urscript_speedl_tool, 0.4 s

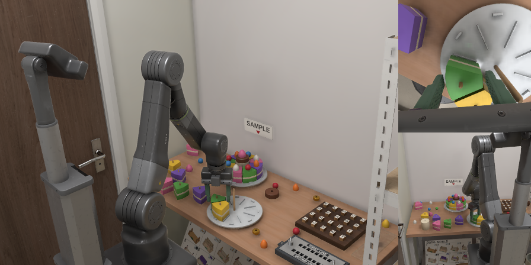R 11 936 1459, 0 100 0, 98 0 -18, 63. Base. Camera 999, -3 41 91, 100 7 0

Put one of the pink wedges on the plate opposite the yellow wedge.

speedl(in_tool([0.064, -0.113, -0.090, 0.00, 0.00, -0.18]), a=5)
rq_move(92)
set_base([0.000, 0.000, 0.000])
